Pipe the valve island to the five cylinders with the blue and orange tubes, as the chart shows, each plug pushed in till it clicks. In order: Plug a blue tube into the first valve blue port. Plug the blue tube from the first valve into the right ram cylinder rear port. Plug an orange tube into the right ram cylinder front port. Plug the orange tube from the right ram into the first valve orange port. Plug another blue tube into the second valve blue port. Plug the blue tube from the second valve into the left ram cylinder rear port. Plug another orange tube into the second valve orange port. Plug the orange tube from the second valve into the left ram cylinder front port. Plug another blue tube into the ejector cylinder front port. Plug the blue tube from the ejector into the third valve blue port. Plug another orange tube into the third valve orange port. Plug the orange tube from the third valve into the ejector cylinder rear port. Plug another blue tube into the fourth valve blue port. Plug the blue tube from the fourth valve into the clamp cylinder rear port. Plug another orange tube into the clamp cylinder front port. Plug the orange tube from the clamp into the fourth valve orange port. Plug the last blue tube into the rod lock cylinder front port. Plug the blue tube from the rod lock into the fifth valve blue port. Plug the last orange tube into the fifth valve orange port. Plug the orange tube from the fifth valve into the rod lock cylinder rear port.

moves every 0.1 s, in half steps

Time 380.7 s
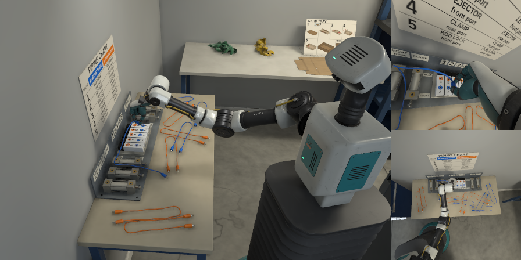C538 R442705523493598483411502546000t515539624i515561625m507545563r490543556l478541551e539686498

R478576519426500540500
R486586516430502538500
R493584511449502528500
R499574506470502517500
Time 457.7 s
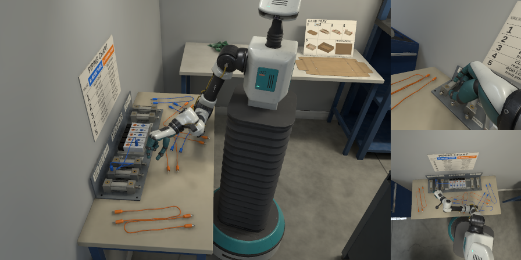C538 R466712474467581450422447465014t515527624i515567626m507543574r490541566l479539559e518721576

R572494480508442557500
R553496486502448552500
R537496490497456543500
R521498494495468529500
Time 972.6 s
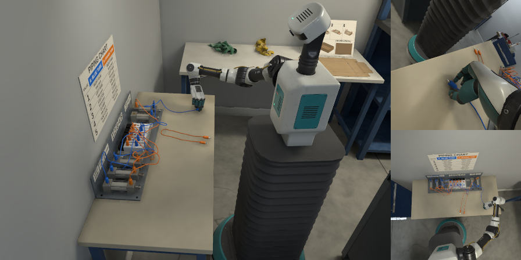C538 R511748619487599495541501409014t515527624i515567626m507544574r490540565l478539558e573688606

hold
R504494498
hold
hold
hold
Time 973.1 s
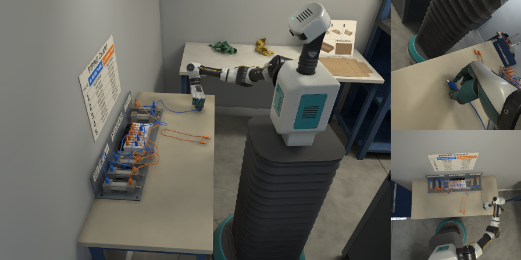C538 R512747619487599495541501409014t515527624i515567626m507544574r490540566l479539559e574688606

R501482490
R500464478
R494446448500504500500
R491440415500510502500
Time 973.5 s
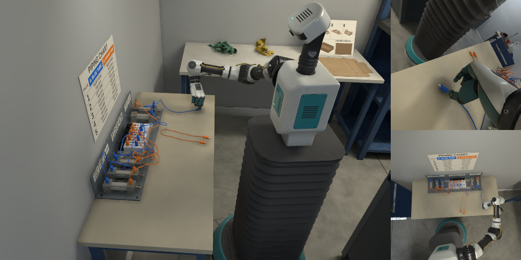C538 R511740613487599495539501408014t515527624i515567626m507544574r490540566l479539559e577686609

R487452379500522504500
R484472357499534506500
R485486345497544508500
R491490344495550511500
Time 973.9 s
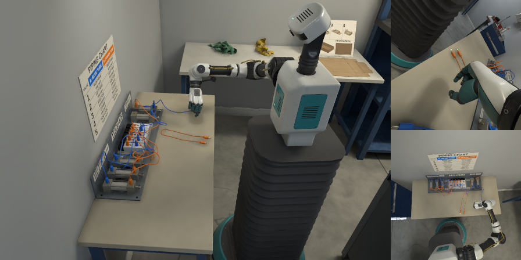C538 R507735585482598500516503401014t515527624i515567626m507544574r490540566l479539559e586682613

R512492350495548511500
R534496355495542509500
R555504379495530507500
R565510410497518506500
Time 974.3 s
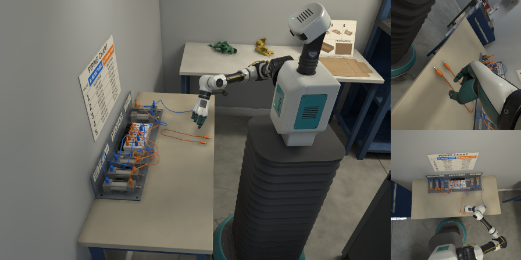C538 R515736560477597503491501400014t515527624i515567626m507544574r490540566l479539559e596683614

R554512444
R534510466
R514506482498500500500
hold
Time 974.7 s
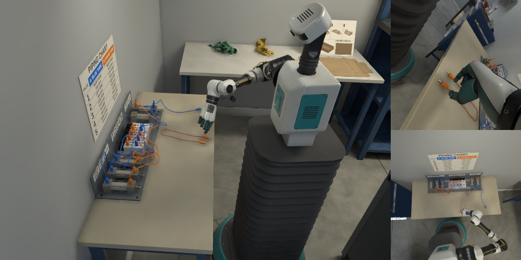C538 R522737554476597502489500401014t515527624i515567626m507544574r490540566l479539559e603683614

hold
hold
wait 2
R496500496
R496502496
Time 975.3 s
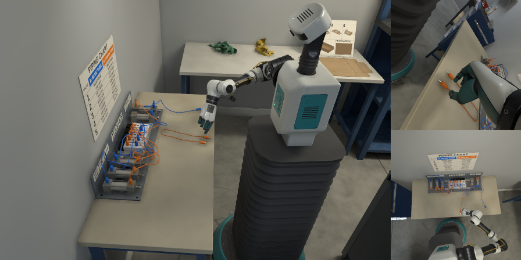C538 R521737554476597502489500401014t515527624i515567626m507544574r490540566l479539559e603684614

hold
hold
hold
R500508496500506500500
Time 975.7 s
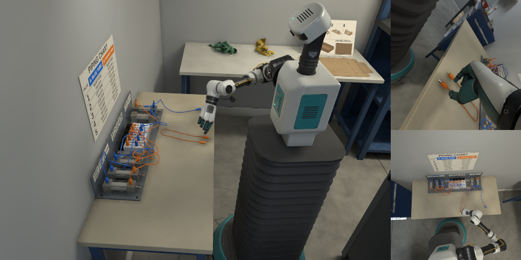C538 R521738554476597502489500401014t515527624i515567626m507544574r490540566l479539559e603685613

R501520492502512500500
R501532492502512500500
R501534492500508500500
R499532494500504500500
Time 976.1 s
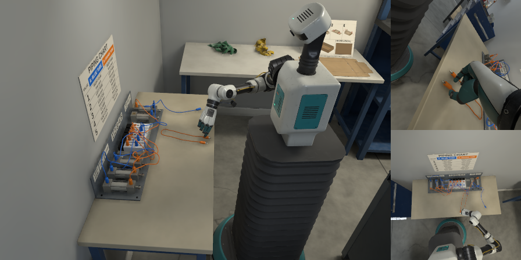C538 R521743553477597504482500402014t515527624i515567626m507544574r490540566l479539559e607696605

R499526494
R498520496
R500514498
R500508498
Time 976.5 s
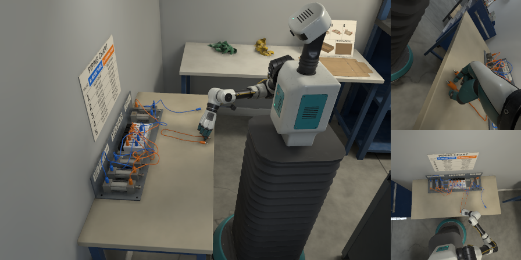C538 R521748553476597504481500402014t515526624i515566625m507544574r490540566l479539559e609701600

Ri500501500
hold
Rt501504500i501496500
hold
Rt501505500
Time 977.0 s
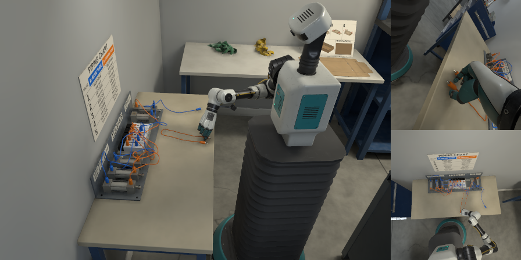C538 R521748553476597504481499402011t515528624i515565626m507544574r490540566l479539559e609702600

Rt500504500i500494500
Rt500504500
Rt501504500i501493500
Rt500504500i501492499
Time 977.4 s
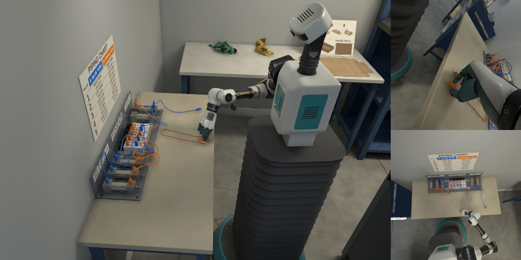C538 R521748552476597503482499402006t515533624i515563626m507544574r490540566l479539559e609701600

Rt500504500i501491499
Rt500504500i501490499
Rt500504499i501491498
Rt501513495i503482493m500500497r500500498l500501498
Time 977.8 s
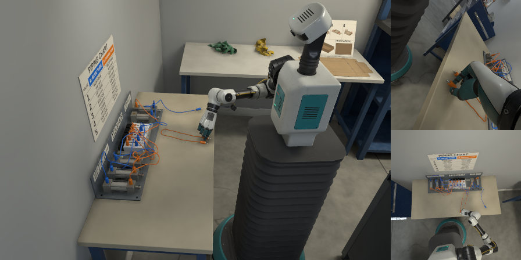C538 R521748552476597503482499402002t515535625i515560627m507544574r490540566l479539559e609701600

Rt503521491i505474488r500500497l500500497
Rt503523490i505473487m500500497r500500497
Rt503524490m500500497r500500497l501500498
Ri505474488m500500497r500500497l501501498
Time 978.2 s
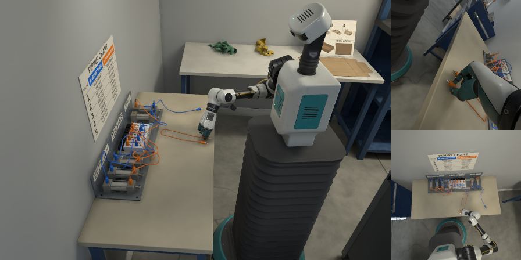C538 R521748552476597503482499402000t515536624i516559626m507544570r490540563l479539556e609701600

Rm500500497r500500497l501501498
Rm500500497r500500497l500500498
R500506504
R497502510m500500497r500501497l500500498
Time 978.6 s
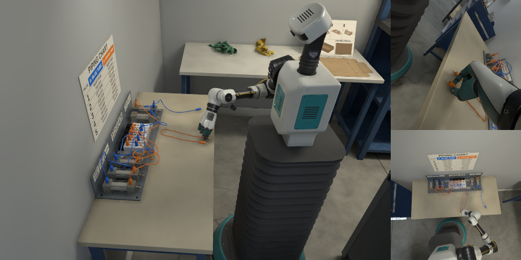C538 R521748552476597503482499402000t515536624i516558626m507544567r490540559l479540554e609701600

R494496523502496500500
R490496541502488500500m500500497l500501498
R488494560502476500500
R485494568502466500500t502517494i503481493m500501498r499501499l500501499
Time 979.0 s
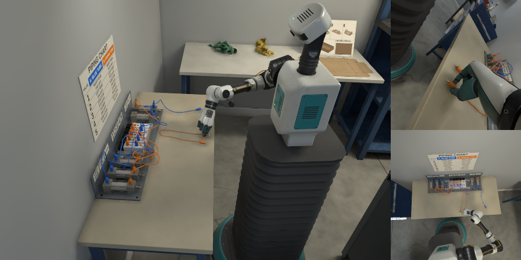C538 R520748560476597503490500401000t515536624i516558626m507544563r490541557l478541551e605690610

R484494570500456500500t501511497i502487496l500501499
R481496568500452500500t502511497r500501499
R481496568500448500500t502513496i502485495r500502499
R479496565500448500500t502516494i503484494
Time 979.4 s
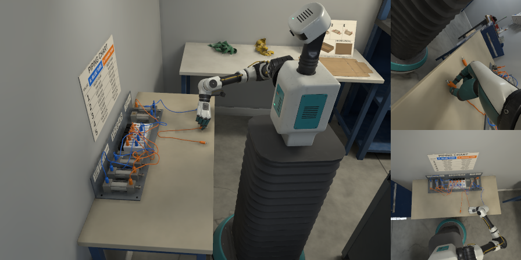C538 R517747574476597495521500402002t515535625i516558626m507545562r490542556l478542551e596684613

R477496565500448498500t502519493i503481493
R473498563502454498500t503521492i504479492
R471500564502462498500t503523491i504477490
R470500560502476500500t503525490i504475489
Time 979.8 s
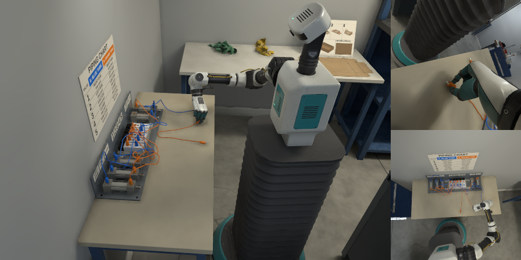C538 R511747587479597487551500414000t515536624i520558627m507545562r490543556l478542550e584693606

R470500558502486500500t504524490i500474488
R479500545t506524490i502475489
R485500528t505516495i502484494
Rt501506498i500494498
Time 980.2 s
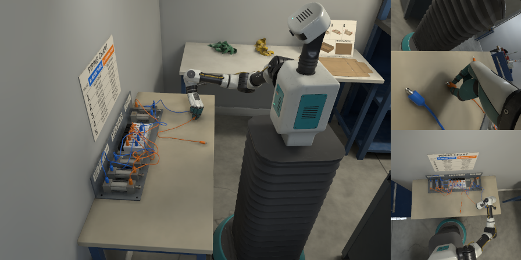C538 R507747597480597486556500417001t514536624i517558626m507545562r490543556l478542550e576695602

R498498502t499499500i500501500
Rt499497500i500503500
Rt500496500i500504500
Rt501491500i499510499m500499505r500498504l500499504
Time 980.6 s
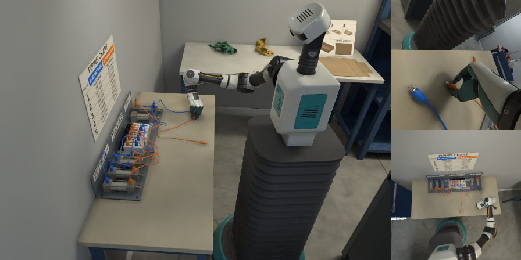C538 R506748597480597487556500417006t513532624i516561626m507545562r490543556l478542550e575695601

Rt501494500i498510499m500499504l500499503
Rt501497500m499499507r500498507l501498505
Rt501500500i499500500m499499507r500500504l500500503
Ri500497500r500500504l500500503
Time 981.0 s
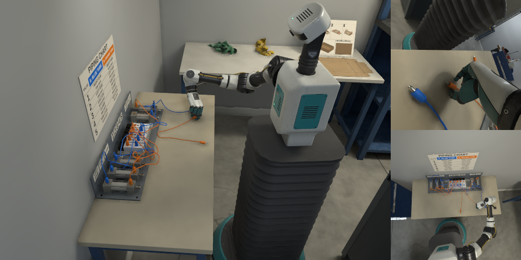C538 R506748597480597487556500417015t514527624i515570625m506543570r490541562l478540556e575695601

Rm500500502l500500502
Rm500501502r500500502
Rl501500501
Rr500499501l501500501
Rr500499501
Rl500499501
R504494500
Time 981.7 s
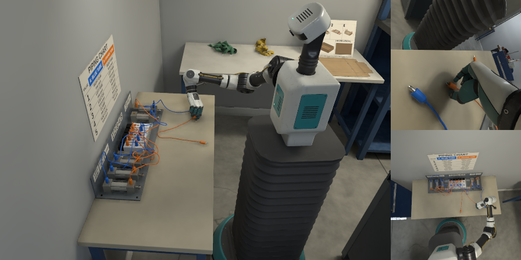C538 R506748597480597487556500417014t515527624i515567625m506544574r490540566l479539559e575695601

hold
hold
hold
R503482492
R504466479
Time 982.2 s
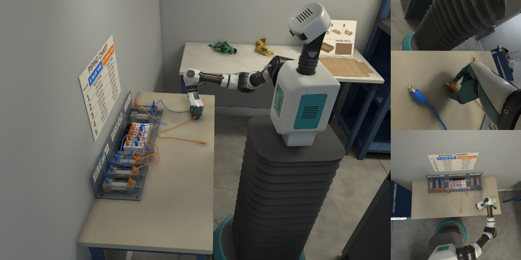C538 R507747597480597487556500417014t515527624i515567625m506544574r490540566l478539559e576694602

R507448453500506500500
R513440422500518500500
R518452393500540500500
R523470377500560500500
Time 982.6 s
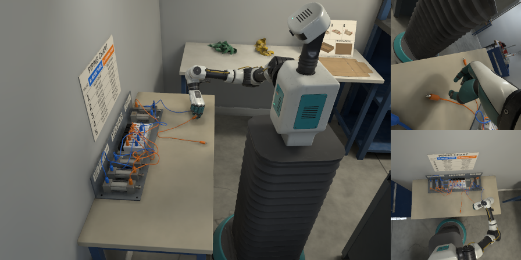C538 R508737584478597491545501411014t515527624i515567625m506544574r490540566l478539559e584689609

R524486375498572500500
R525492381498572500500
R524496389496564500500
R521498397496554502500
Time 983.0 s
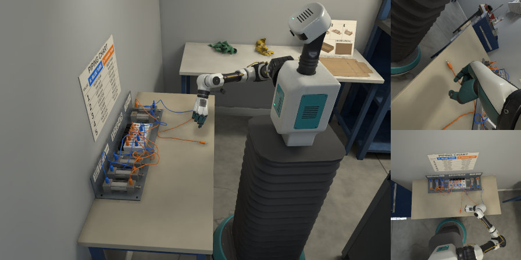C538 R514735561477597501500501400014t515527624i515567625m506544574r490540566l478539559e596686612

R520504407498542502500
R519508417498528502500
R515508434500514500500
R509506455
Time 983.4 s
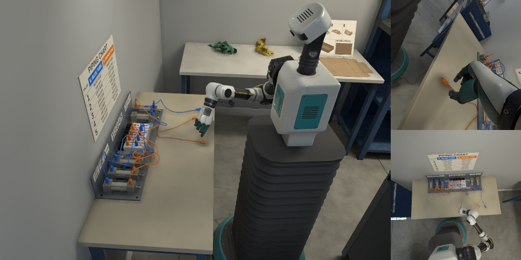C538 R517737545476597505478500402014t515527624i515567625m506544574r490540566l478539559e603710591

R505504475
hold
hold
hold
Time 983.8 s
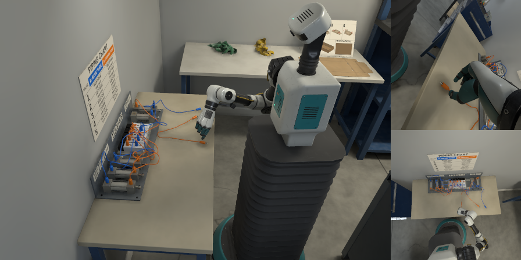C538 R518738543477597505478500402014t515527624i515567625m506544574r490540566l478539559e604715584

hold
hold
hold
R498500496
R496502496
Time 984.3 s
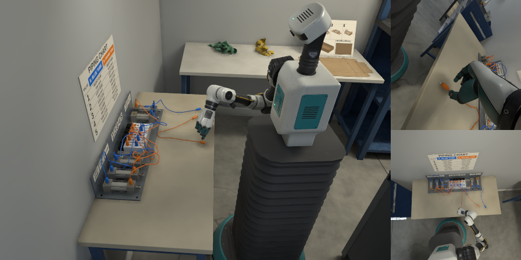C538 R518738543477597505478500402014t515527624i515567625m506544574r490540566l478539559e604715584

hold
hold
hold
R498508496500504500500
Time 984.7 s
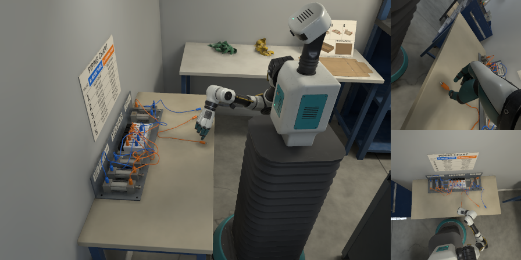C538 R518738543477597505478500402014t515527624i515567625m506544574r490540566l478539559e604715583

R498520496500506500500
R497530494500506500500
R497532494500506502500
R498532496
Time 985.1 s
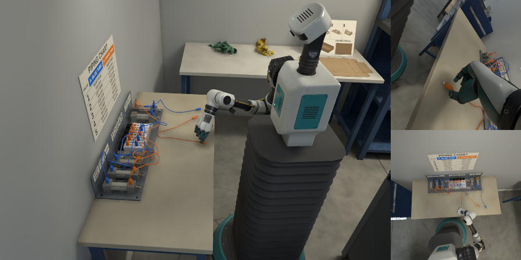C538 R517744542477597506474500403014t515527624i515567625m506544574r490540566l478539559e606718577

R498528498
R498520498
R500514498
hold
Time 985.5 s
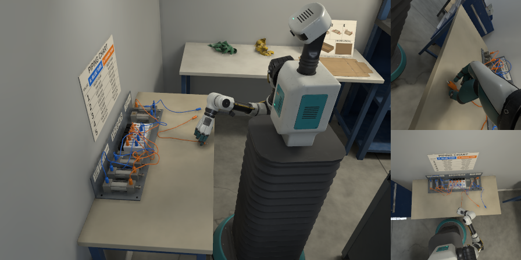C538 R517748542476597506474500404014t514527624i515567625m506544574r490540566l478539559e607720574

R500506498
Rt501505500i501495500
hold
Rt501506500i501494500
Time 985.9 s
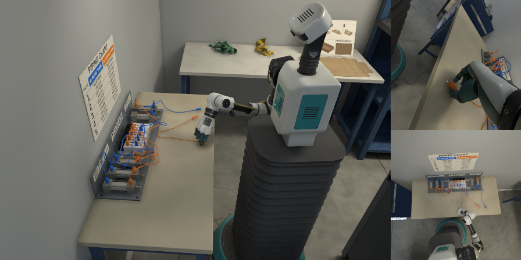C538 R517748542476597506474499404010t514530625i515566626m506544574r490540566l478539559e608720573

Rt501505500i501493500
Rt501505500i501493500
R500506502502500498500t501505500i501492499
Rt500505500i501490499
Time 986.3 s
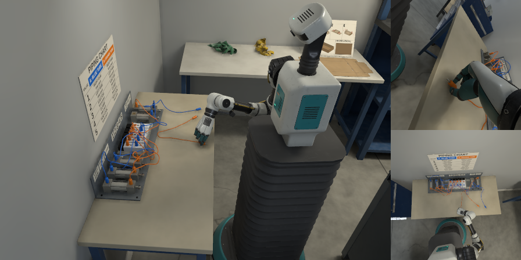C538 R517748542476597505474499403003t515535625i515562627m506544574r490540566l478539559e608719574

Rt500505500i501490499
Rt500505498i501492497
R500508502t501514494i503483493m500500498r500501498l501501498
Rt503522491i505475489m500500497r500500497
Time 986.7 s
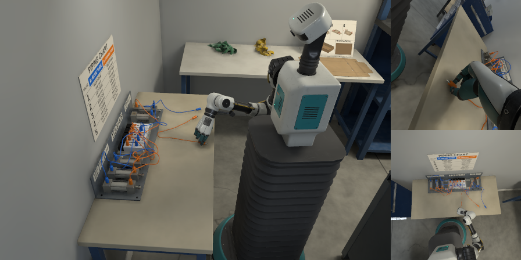C538 R517748542476597505474499403000t515537624i515560626m506544573r490541565l479539558e607719574

Rt503524490i505474489m500500497r500500497l501500497
Rm500500497r500500497l500500498
Rm500500497r500500497l500500498
Rm500500497r500500497l500501498
Rm500500497r500500497l501501498
hold
R500506502m500500497r500501497l500501498
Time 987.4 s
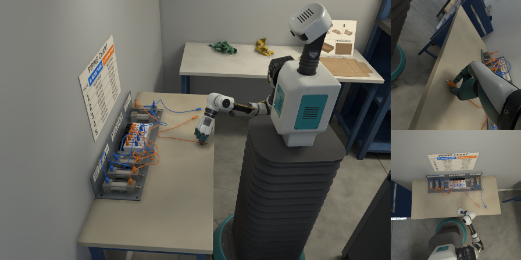C538 R517748542476597506474499403000t515537624i515560626m506544567r490540559l479541554e607719574

R499502510502498498500
R498496520502496498500m500500497l500500498
R498494540502486498500
R498494557502474500500t502520492i504478491m500501498r499501499l500501499
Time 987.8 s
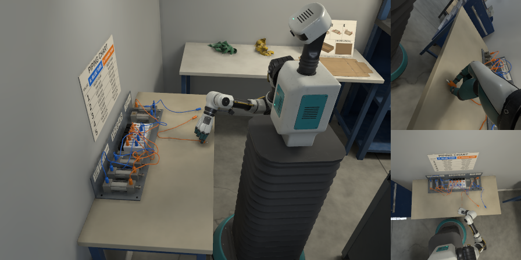C538 R517747546476597505478500403000t515537624i516559626m506545564r490541557l479541551e606715583

R499496564500462500500t502517493i503480492
R497496563500454500500t502515494i503482493r500502499
R494494559500450500500t502518493i503480492
R490494555500450500500t502516494i503483494
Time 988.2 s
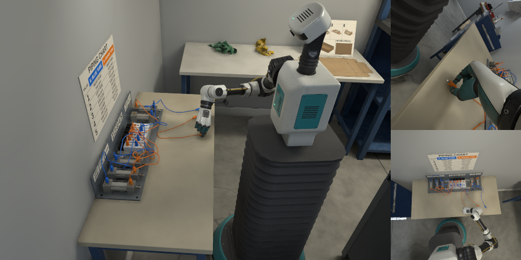C538 R516747559476597499507500400001t515536624i516559626m506546563r490543556l478542551e600699603

R488496556500450500500t502514495i503486495
R484498556500450500500t502511496i502488496
R481498561500452498500
R479498561500458498500t502514495i502485495
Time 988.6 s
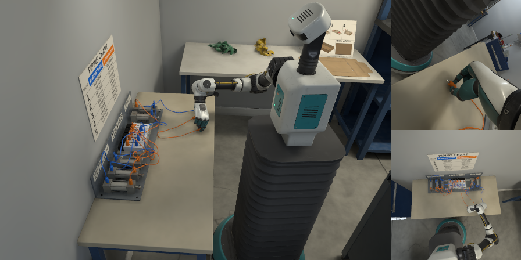C538 R513747570477597490540500408002t516536624i516559626m506545563r490543556l478542551e590698603

R477498561500472500500t502517494i503483494
R478500555502484500500t502519493i503481493
R483500542t502517494i503483494
R489500525t501510497i501490497
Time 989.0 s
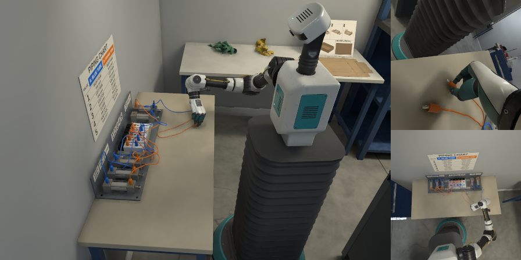C538 R509747581479597487553500415001t515536624i516559626m506545563r490543556l478542551e582698601

R495498513t500503499i500497499
Rt500499500i500501500
Rt500497500i500503500
Rt500495500i500504500
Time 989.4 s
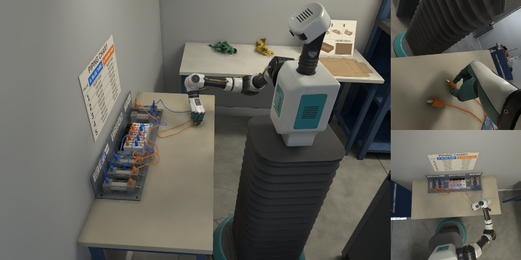C538 R508747583479597487553500415005t515534624i516561626m506545563r490543556l478542551e581698601

Rt500492500i499508499m500498504r500498504l500498503
Rt500494500i499505499m500499504l500499503
Rm500500505r500498507l501498505
Rm500500503l500499503
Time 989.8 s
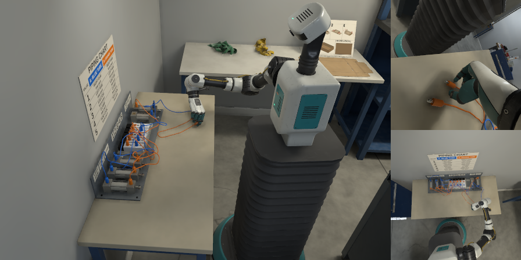C538 R508747583479597487552500415014t515527624i515568625m506544567r490541561l478540554e581698601

Ri500499500r500500504
Rm500498504r500500502l500500502
Rm500499504r500500502
hold
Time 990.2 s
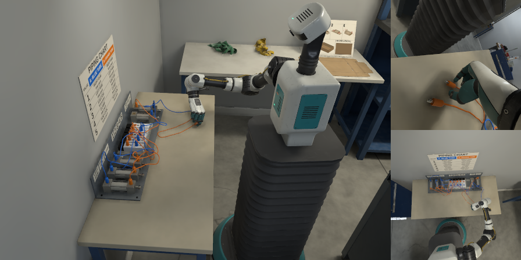C538 R508747583479597487552500415013t515527624i515567625m507542571r490540565l478540557e581698601

Rm500500502l500500502
Rm500501502
hold
R502496500l501499501
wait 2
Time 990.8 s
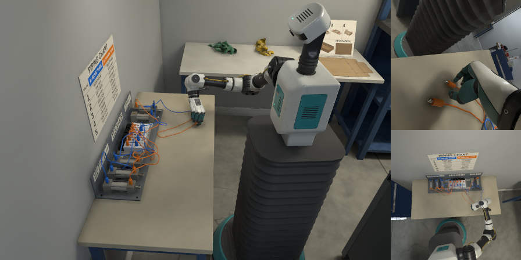C538 R509747583479597487552500415014t515527624i515567625m507543574r490540566l479539560e581698601

hold
R500482500
R499464506504506498500
R492446523515520490500
R488440540527536485500
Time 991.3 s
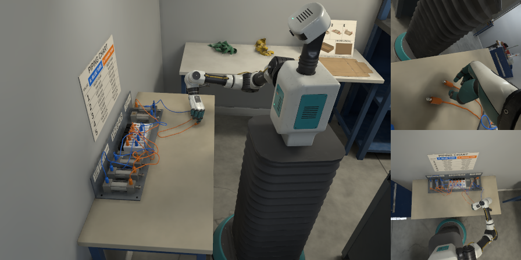C538 R508742585481598492548502412014t515527624i515567625m507543574r490540566l479539560e581695604

R482448552536552480500
R481466561540562479500
R481482561540566481500
R482490558540568483500
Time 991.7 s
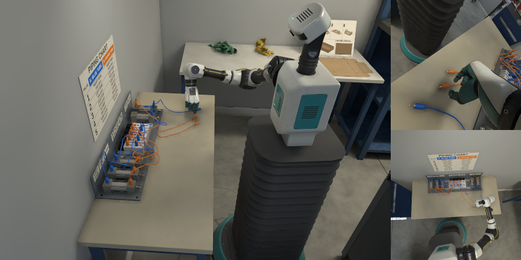C538 R505735598498598522512522403014t515527624i515567625m507543574r490540566l479539560e577692605

R484494554539570486500
R485496550539570490500
R491498545537570492500
R492498541538570494500
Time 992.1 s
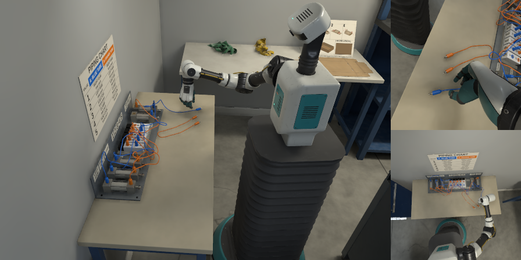C538 R503734610522588541470546416014t515527624i515567625m507543574r490540566l479539560e573695600

R494500539538570496500
R496500533538570496500
R499502528538572498500
R501502524538570500500
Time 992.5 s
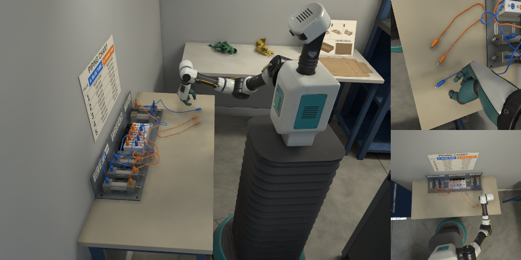C538 R503734617546577545439564454014t515527624i515567625m507543574r490540566l479539560e568700593

R502502520540570502500
R504500514543568503500
R505500509543566505500
R505500506545564507500
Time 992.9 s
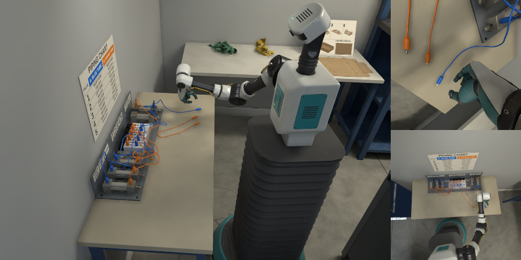C538 R504734621565566537427568505014t515527624i515567625m507543574r490540566l479539560e563704585

R504498502549564509500
R504498496551562510500
R501496490554558514500
R500498484556554516500
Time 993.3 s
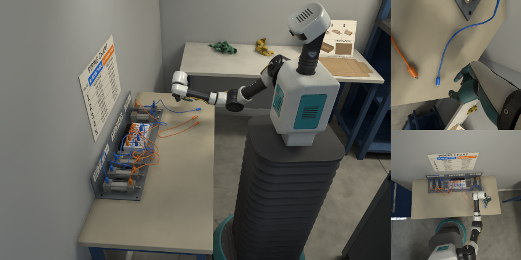C538 R504734621574561528436552557014t515527624i515567625m507543574r490540566l479539560e558707575

R498498478558550518500
R495500476561546519500
R500512478555536520500
R506524483546526519500
